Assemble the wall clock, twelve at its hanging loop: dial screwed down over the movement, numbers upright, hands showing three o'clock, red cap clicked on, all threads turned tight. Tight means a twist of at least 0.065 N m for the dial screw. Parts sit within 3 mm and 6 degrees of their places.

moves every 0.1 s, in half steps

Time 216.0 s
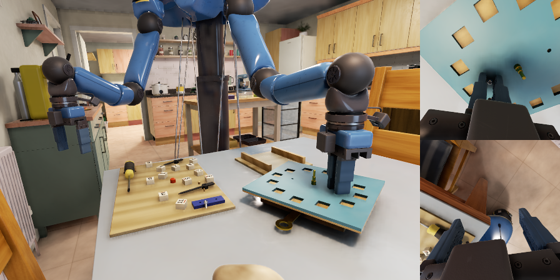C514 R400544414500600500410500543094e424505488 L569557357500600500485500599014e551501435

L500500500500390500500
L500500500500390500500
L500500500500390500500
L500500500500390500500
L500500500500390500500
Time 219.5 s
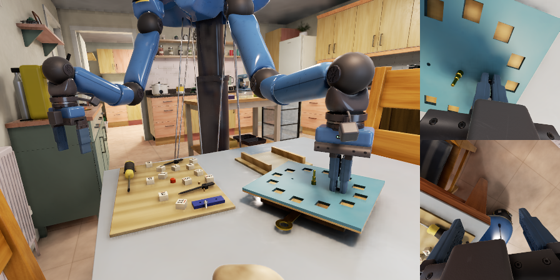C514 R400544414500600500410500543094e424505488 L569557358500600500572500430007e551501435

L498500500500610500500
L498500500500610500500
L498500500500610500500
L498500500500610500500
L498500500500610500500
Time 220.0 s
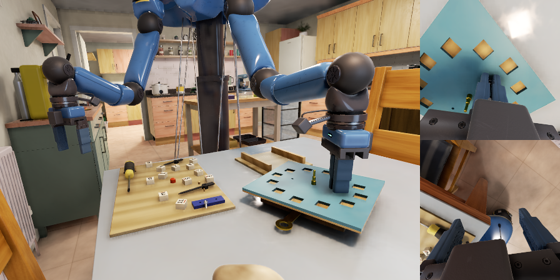C514 R400544414500600500410500543094e424505488 L569557357500600500487500401007e551501435

L498500500500610500500
L498500500500610500500
L498500502500610500500
L498500502500610500500
L498500502500610500500
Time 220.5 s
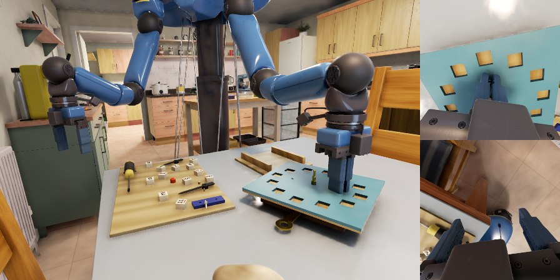C514 R400544414500600500410500543094e424505488 L569557357500600499404500471007e550501435

L498500502502610500500
L498500502502610500500
L500500502500610500500
L500500502500610500500
L500500502502610500500
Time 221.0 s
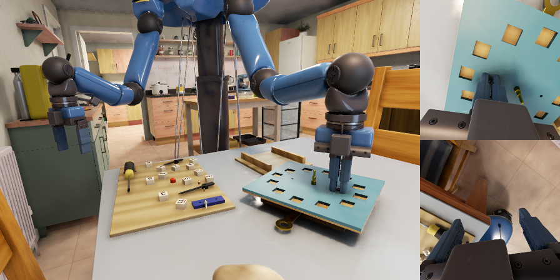C514 R400544414500600500410500543094e424505488 L569557357500600500426500568007e551501435

L500500502502610500500
L500500502500610500500
L500500500500610500500
L500500500500608500500
L500500500500610500500
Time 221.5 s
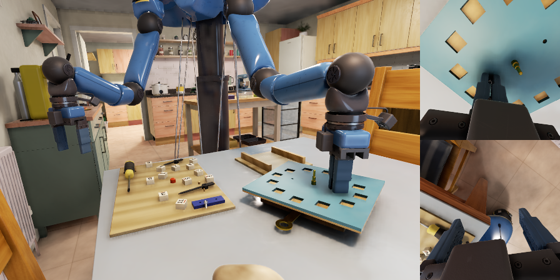C514 R400544415500600500410500543094e424505488 L569557358500600500521500598007e551501435

L500500500500610500500
L500500500500610500500
L500500500500610500500
L500500500500584500500
L500500500500540500500
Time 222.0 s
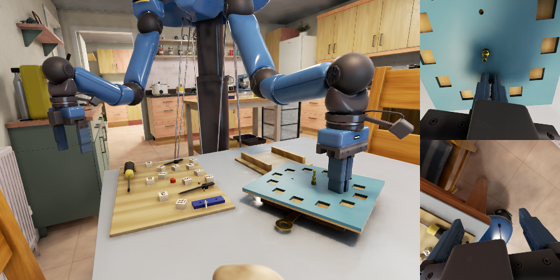C514 R400544414500600500410500543094e424505488 L569557358500600500589500545007e551501435

hold
hold
L500500500500500500510
L500500500500500500507
hold
hold
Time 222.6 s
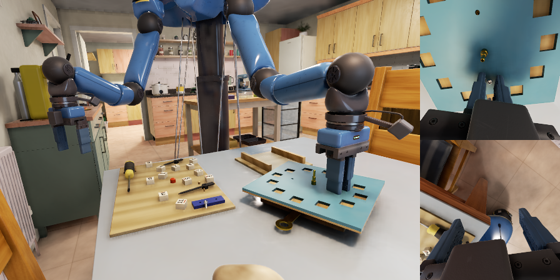C514 R400544414500600500410500543094e424505488 L569557358500600500590500544017e551501435

L500500500500492500500
L500500500500454500500
L500500500500412500500
L500500500500394500500
L502500500500390500500
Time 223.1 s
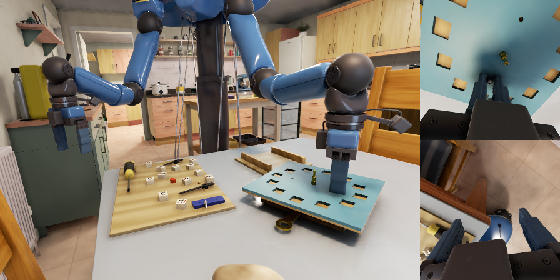C514 R400544414500600500410500543094e424505488 L569557357500600500545500589014e550501435

L502500500500390500500
L500500500500390500500
L500500502500390500500
L500500502500388500500
L500500500500388500500
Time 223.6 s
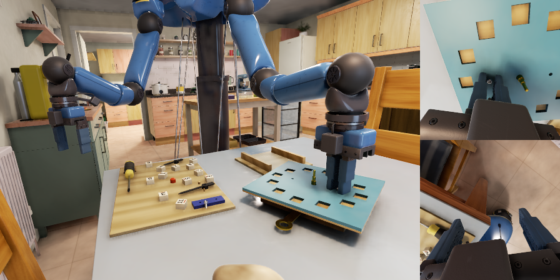C514 R400544414500600500410500543094e424505488 L569557358500600500445500584014e551501435

L500500500500390500500
L500500500500390500500
L500500500500390500500
L500500500500390500500
L500500500500390500500
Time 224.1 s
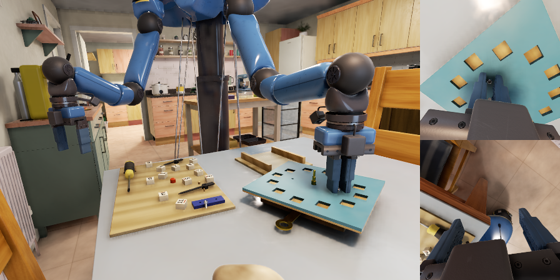C514 R400544414500600500410500543094e424505488 L569557358500600500400500505014e551501435

L500500500500390500500
L500498500500388500500
L500498500500388500500
L500500500500390500500
L500500500500390500500
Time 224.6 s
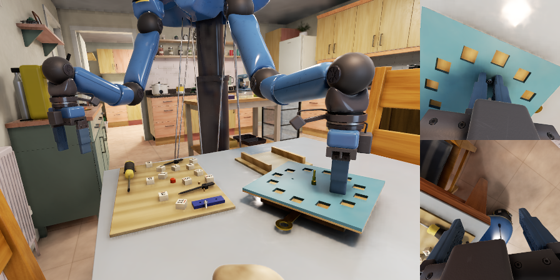C514 R400544414500600500410500543094e424505488 L569557358500600500454500411014e551501435

L500498500500390500500
L500498500500390500500
L500500500500390500500
L500500500500390500500
L500498500500388498500
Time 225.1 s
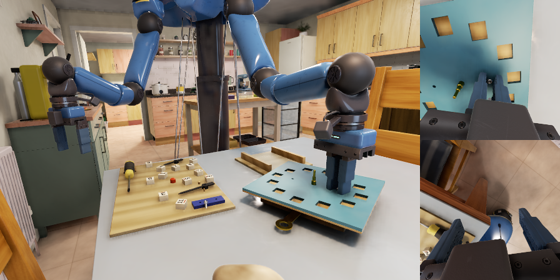C514 R400544414500600500410500543094e424505488 L569557357500600500545501411014e551501435

L500498502500388498500
L500500502500390500500
L500500500498390500500
L500500500498398500500
L500500500500436500500
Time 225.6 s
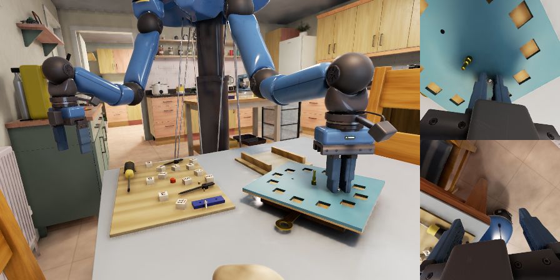C514 R400544414500600500410500543094e424505488 L569557358500600500600500497014e550501435

hold
L500498500500496500500
L500498500500500500486
hold
hold
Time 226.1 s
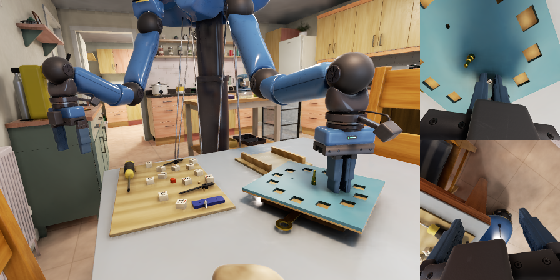C514 R400544414500600500410500543094e424505488 L569557357500600500600500502008e551501435

hold
hold
hold
L500500502500508500500
L500500502500546500500
L500500502500588500500
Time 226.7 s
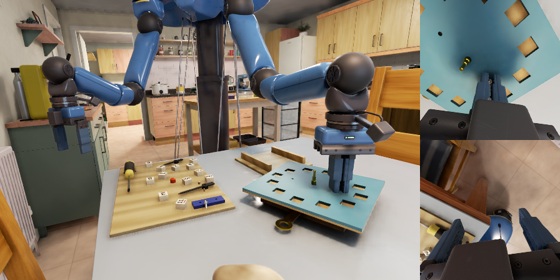C514 R400544414500600500410500543094e424505488 L569557357500600500597500478007e551501435

L500500500500606500500
L500500500500610500500
L500500500500610500500
L500500500500610500500
L500500500500610500500
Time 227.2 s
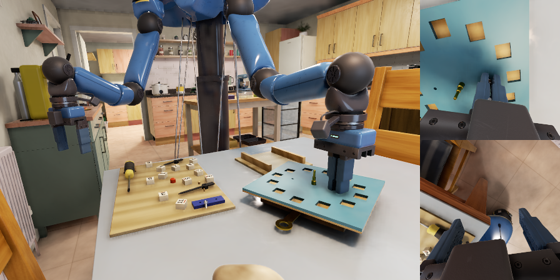C514 R400544414500600500410500543094e424505488 L569557357500600500531500405007e551501435

L500500500500612500500
L500500500500610500500
L500500500500610500500
L500500500500612500500
L500500500500610500500
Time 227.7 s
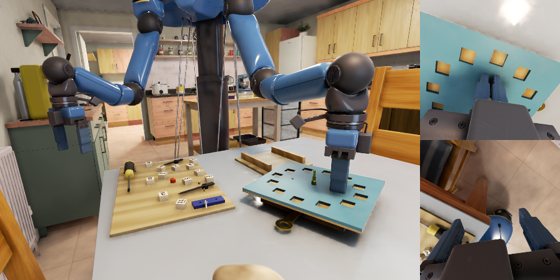C514 R400544414500600500410500543094e424505488 L569557358500600500441500419007e551501435

L500500500500610500500
L500500500500610500500
L500500500500610500500
L500500500500610500500
L500500500500612500500
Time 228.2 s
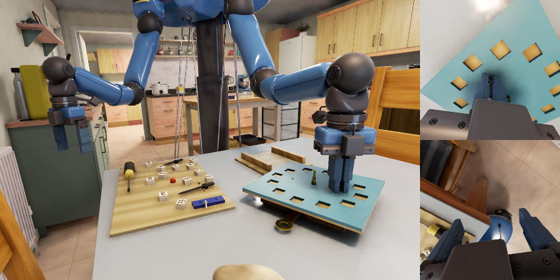C514 R400544414500600500410500543094e424505488 L569557358500600500402500520007e551501435

L500500500500610500500
L500500500500610500500
L500500500500610500500
L500500500500610500500
L500500500500610500500
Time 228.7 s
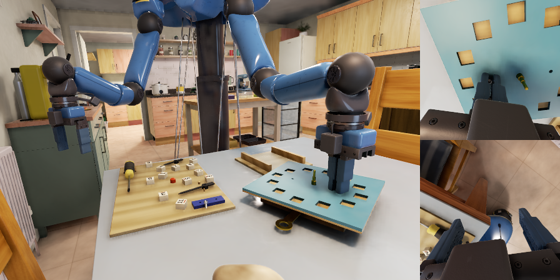C514 R400544414500600500410500543094e424505488 L569557358500600500468500595007e551501435

L500500500500612500500
L500500500500612500500
L500500500500610500500
L500500500500610500500
L500500500500610500500
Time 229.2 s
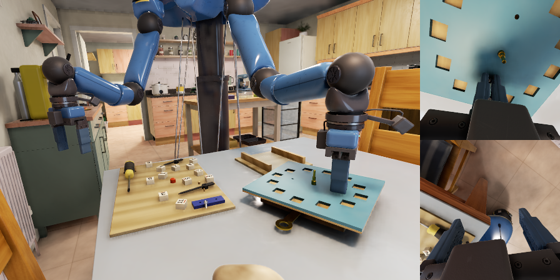C514 R400544414500600500410500543094e424505488 L569557357500600500566500575007e551501435

L500500500500604500500
L500500500500564500500
L500500500500522500500
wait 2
L500500500500500500510
L500500500500500500507
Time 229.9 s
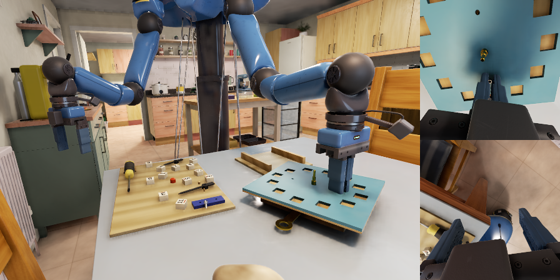C514 R400544414500600500410500543094e424505488 L569557357500600500590500544007e551501435

hold
hold
hold
hold
L500498502500476500500
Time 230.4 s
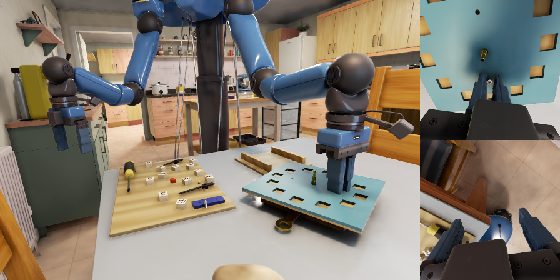C514 R400544414500600500410500543094e424505488 L569557357500600500589500546014e551501435

L500498502500430500500
L500500500500400500500
L500500500500392500500
L500500500498390500500
L500500500500388500500
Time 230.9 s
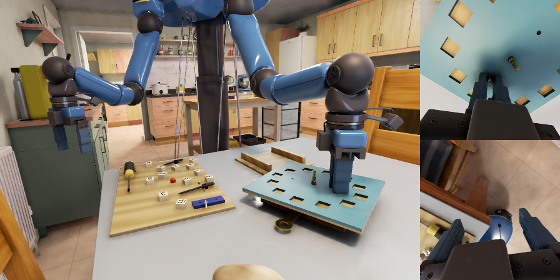C514 R400544414500600500410500543094e424505488 L569557357500600500515500599014e551501435

L500498500500390500500
L500498500500390500500
L500500500500390500500
L500500500500390500500
L500500500500390500500
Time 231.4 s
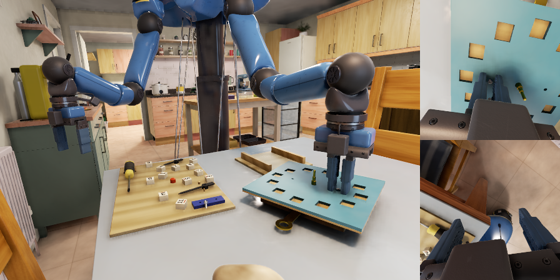C514 R400544414500600500410500543094e424505488 L569557357500600500422500563014e551501435

L500500502500388500500
L500498502500388500500
L500498500500390500500
L500500500500390500500
L500500500500390500500
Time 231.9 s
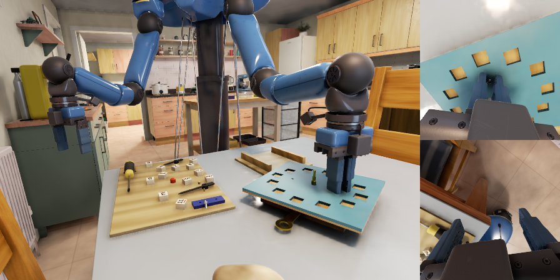C514 R400544414500600500410500543094e424505488 L569557357500600500407500464014e551501435

L500500500500390500500
L500498500498388500500
L500498500498390500500
L500500500500390500500
L500500500500388500500
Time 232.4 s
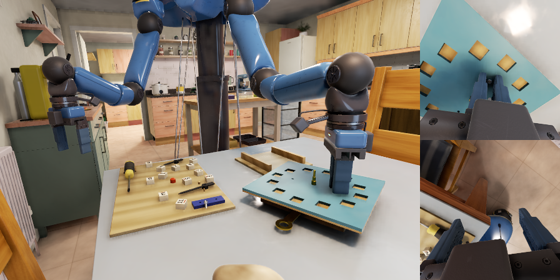C514 R400544414500600500410500543094e424505488 L569557357500600500484500401014e551501435

L500500500500390500500
L500500502500390500500
L500498502500390500500
L500498500500390500500
L500500500498388500500
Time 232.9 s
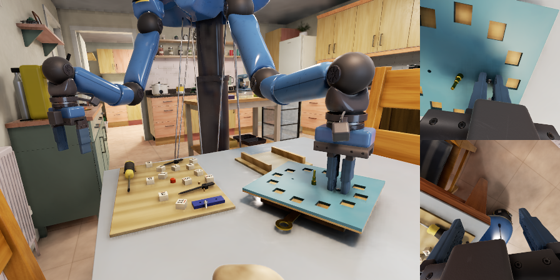C514 R400544414500600500410500543094e424505488 L569557357500600500577500436014e551501435

L500500500498388500500
L500500500500390500500
L500498500500416500500
L500498500500458500500
hold
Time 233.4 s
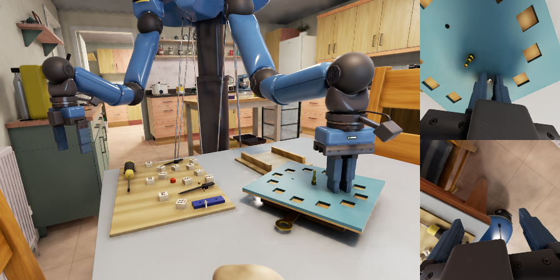C514 R400544414500600500410500543094e424505488 L569557357500600500600500502014e551501435

hold
L500500502500502500486
hold
hold
hold
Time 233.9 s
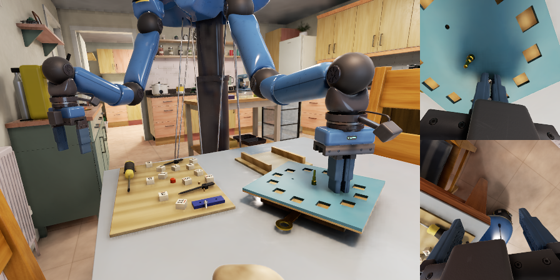C514 R400544414500600500410500543094e424505488 L569557358500600500600500502007e551501435

hold
hold
L500500500500524500500
L500500500500568500500
L500500500500600500500
L500500500500610500500
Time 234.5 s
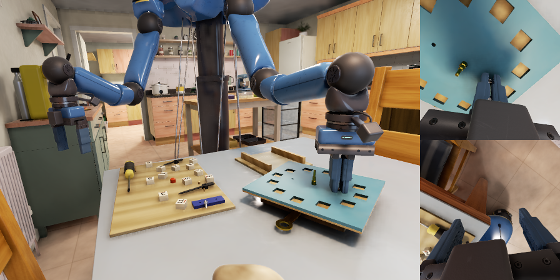C514 R400544414500600500410500543094e424505488 L569557358500600500591500459007e551501435

L500500500500610500500
L500500500500610500500
L500500500500612500500
L500500500500612500500
L500500500500610500500
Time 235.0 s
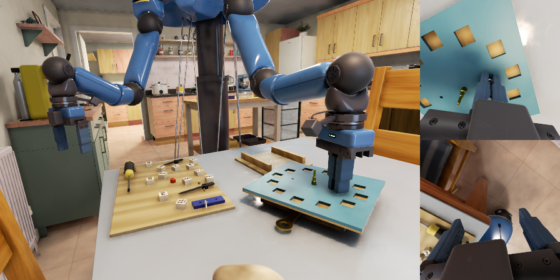C514 R400544414500600500410500543094e424505488 L569557357500600500510500401007e551501435

L500500500500612500500
L500500500500612500500
L500500500500612500500
L500500500500610500500
L500500500500610500500
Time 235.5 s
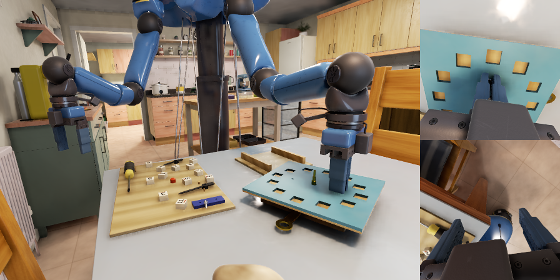C514 R400544414500600500410500543094e424505488 L569557358500600500419500441007e551501435

L500500500500612500500
L500500500500612500500
L500500500500610500500
L500500500500612500500
L500500500500612500500
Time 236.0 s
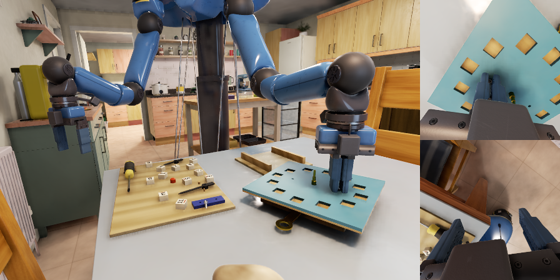C514 R400544414500600500410500543094e424505488 L569557358500600500409500540007e551501435

L500500500500610500500
L500500500500612500500
L500500500500612500500
L500500500500610500500
L500500500500610500500
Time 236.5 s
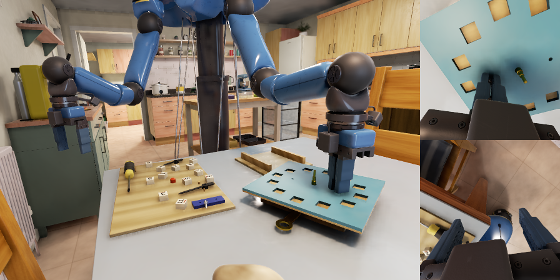C514 R400544414500600500410500543094e424505488 L569557358500600500488500599007e551501435

L500500500498612500500
L500500500498612500500
L500500500500610500500
L500500500500610500500
L500500500500586500500
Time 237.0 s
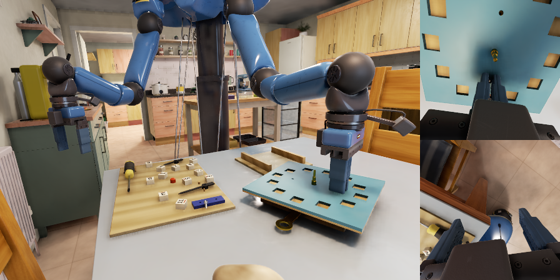C514 R400544414500600500410500543094e424505488 L569557358500600500580500560007e551501435

L500500500500542500500
L500500500500512500500
hold
hold
L500500500500500500510
L500500500500500500508
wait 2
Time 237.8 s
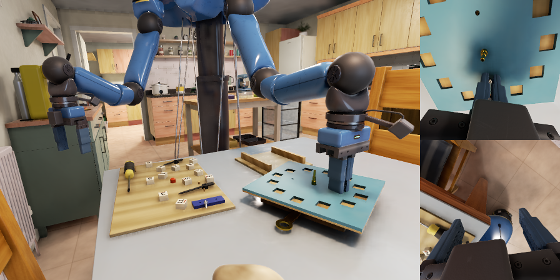C514 R400544414500600500410500543094e424505488 L569557357500600500590500544007e551501435

hold
hold
L498490500500498500500
L494472501500496500500
L476462501500488500505
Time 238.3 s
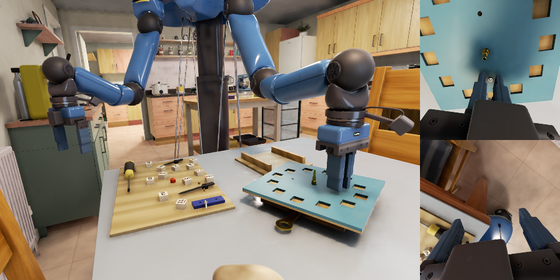C514 R400544414500600500410500543094e424505488 L569555357500600500589500545015e550501435

L444466504500480500500
L417478503500474500500
L401490504500468500500
L395496504500468500500
L395498506500468500500
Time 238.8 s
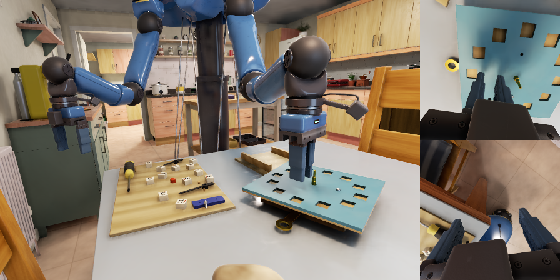C514 R400544414500600500410500543094e424505488 L547549358500600500575500566020e541503437

L395500506500466500500
L395500504500466502500
L395500504500468502500
L395498504500468500500
L396504503500468500500
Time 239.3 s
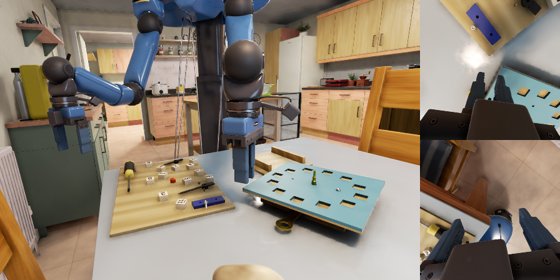C514 R400544414500600500410500543094e424505488 L518549359501600500551500586020e529503437

L400512502500468502500
L419522505500472502500
L451530502500478500500
L480528502500488500500
L494514501
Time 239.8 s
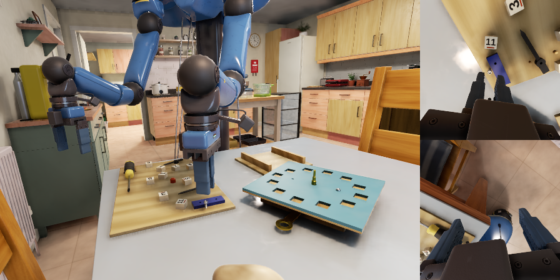C514 R400544414500600500410500543094e424505488 L500555360501600500531499595020e522501436

hold
hold
hold
L500502500500492500500
L500506500500486500500
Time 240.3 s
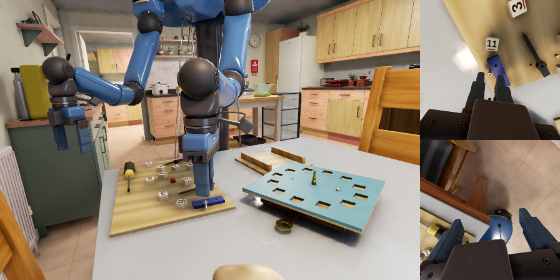C514 R400544414500600500410500543094e424505488 L500556360500600500527500596020e522502437

L500510500500480500500
L500514500500474500500
L500514500498474500500
L500512500498478500500
L500516502500486500500
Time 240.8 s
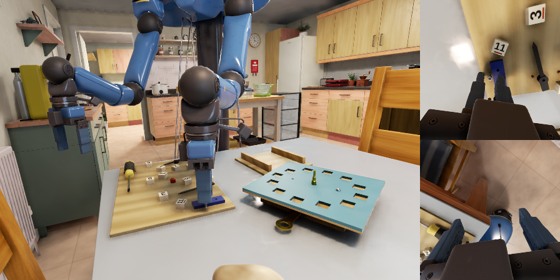C514 R400544414500600500410500543094e424505488 L500560360500600500506500600020e522502437

L500518500500494500500
L500512500
hold
hold
L500498500500500500480
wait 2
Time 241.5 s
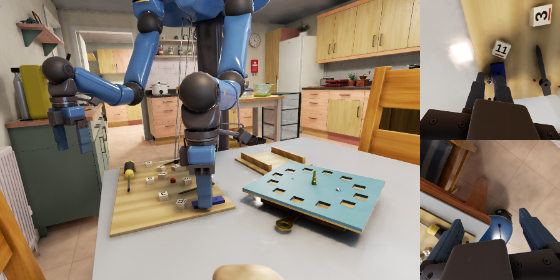C514 R400544414500600500410500543094e424505488 L500562360500600500505500600019e522502437

hold
hold
hold
L500496500
L502478502500496500500
L507456503500492500500
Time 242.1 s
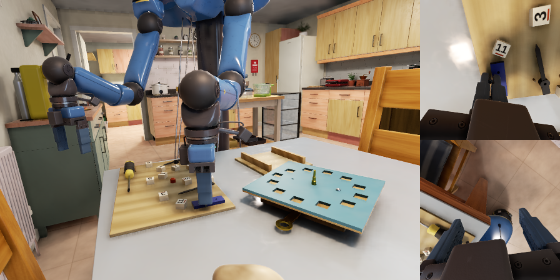C514 R400544414500600500410500543094e424505488 L500560360500600500503500600007e522502437

L524442507500484500500
L546438513500476500500
L570456522502472502500
L590478528502470502500
L600492528500468500500
